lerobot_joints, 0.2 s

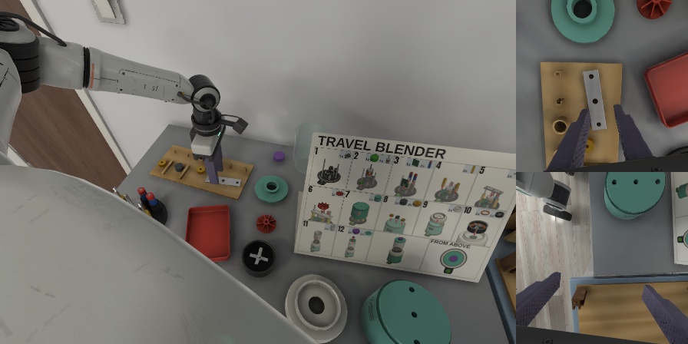R joints 52 67 -45 122 -97 105 -52, 371 -319 963, 0 0 -100, 98 18 0, 128. L joints 93 65 -122 92 -89 62 -37, 439 418 813, -1 0 -100, -89 -45 1, 38. Torso joints 393. Base. Head 36 49. Camera 133 46 1358, 53 39 -75, 59 -81 0
{"right_j1.pos": 52.3, "right_j2.pos": 67.3, "right_j3.pos": -45.3, "right_j4.pos": 122.1, "right_j5.pos": -97.0, "right_j6.pos": 105.1, "right_j7.pos": -52.0, "right_grip.pos": 100, "left_j1.pos": 93.4, "left_j2.pos": 65.1, "left_j3.pos": -121.6, "left_j4.pos": 91.8, "left_j5.pos": -89.3, "left_j6.pos": 62.2, "left_j7.pos": -37.0, "left_grip.pos": 30, "t1.pos": 392.5, "forward.pos": 0.0, "left.pos": 0.0, "turn_left.pos": 0.0, "pan.pos": 36.1, "tilt.pos": 49.0}

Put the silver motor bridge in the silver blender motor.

{"right_j1.pos": 52.4, "right_j2.pos": 67.3, "right_j3.pos": -45.2, "right_j4.pos": 122.1, "right_j5.pos": -96.8, "right_j6.pos": 105.2, "right_j7.pos": -52.0, "right_grip.pos": 100, "left_j1.pos": 92.8, "left_j2.pos": 62.2, "left_j3.pos": -122.3, "left_j4.pos": 89.3, "left_j5.pos": -88.3, "left_j6.pos": 60.2, "left_j7.pos": -37.4, "left_grip.pos": 30, "t1.pos": 392.0, "forward.pos": -0.1, "left.pos": 0.0, "turn_left.pos": 0.0, "pan.pos": 36.1, "tilt.pos": 49.0}
